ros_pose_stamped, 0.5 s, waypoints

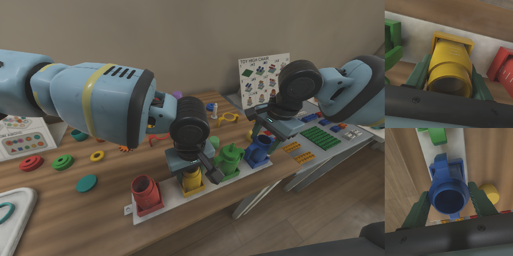R 451 -272 964, 1 -2 -100, 95 30 1, 61. L 389 -26 926, 0 0 -100, -26 96 0, 54. Base. Head -7 43. Camera 206 -10 1286, 72 -9 -68, -12 -99 0
right_pose: {position: {x: 0.4512, y: -0.2715, z: 0.9637}, orientation: {x: 0.593, y: 0.805, z: -0.002, w: 0.011}}
right_gripper: {position: 0.0611}
left_pose: {position: {x: 0.3891, y: -0.0264, z: 0.9256}, orientation: {x: -0.132, y: 0.991, z: 0.000, w: 0.002}}
left_gripper: {position: 0.0537}
base: {forward: 0.0000, left: 0.0000, turn_left: 0.000}
head: {pan: -0.122, tilt: 0.752}

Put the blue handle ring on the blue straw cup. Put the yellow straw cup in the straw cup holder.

right_pose: {position: {x: 0.4518, y: -0.2714, z: 0.9609}, orientation: {x: 0.593, y: 0.805, z: -0.003, w: 0.011}}
right_gripper: {position: 0.0761}
left_pose: {position: {x: 0.3891, y: -0.0265, z: 0.9255}, orientation: {x: -0.132, y: 0.991, z: -0.001, w: 0.002}}
left_gripper: {position: 0.0697}
base: {forward: 0.0000, left: 0.0001, turn_left: 0.000}
head: {pan: -0.122, tilt: 0.753}
